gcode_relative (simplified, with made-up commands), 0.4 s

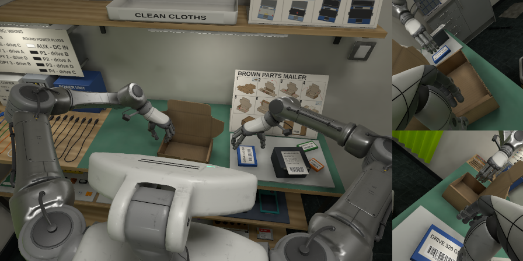R 635 -197 927, 0 1 -100, -4 100 1, 102, tips 9 -8 133, 25 110 136, 7 110 136, -11 111 132. L 636 180 930, 0 4 -100, 5 100 4, 26, tips 15 -30 134, 25 -71 135, 7 -72 135, -11 -73 132. Base. Camera -44 -56 1661, 71 9 -70, 12 -99 0

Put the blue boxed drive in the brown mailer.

T1 G91 G1 X-0.7 Y0.4 Z0.4 A-0.2 B0.4 C0.3 S102.2
T2 G91 G1 X-18.2 Y14.5 Z9.2 A-5.4 B3.9 C13.5 S27.3
T2 M100 (index) -0.3 -0.5 1.0
